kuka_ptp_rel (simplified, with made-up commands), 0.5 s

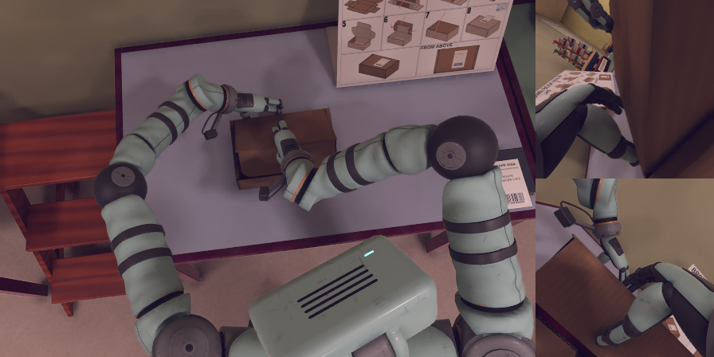R joints 133 23 -118 109 66 -68 149, 512 73 144, 25 9 -96, 95 15 26, 71, tips 13 -5 104, 18 80 105, 4 80 105. L joints 92 49 -97 63 -30 49 72, 635 112 65, 16 -24 -96, -6 97 -25, 68, tips 13 1 105, 17 -79 105, 4 -79 105. Torso joints 177. Base. Camera 135 84 1084, 31 2 -95, -3 -100 -3

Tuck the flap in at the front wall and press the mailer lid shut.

R: PTP_REL {A1 -2.82, A2 -0.82, A3 -0.43, A4 -4.47, A5 -1.26, A6 2.52, A7 -3.18}
R: GRIP(65.2)
R: SET_thumb({thumb_x 0.5, thumb_y 2.5, thumb_z 0.2})
L: GRIP(67.5)
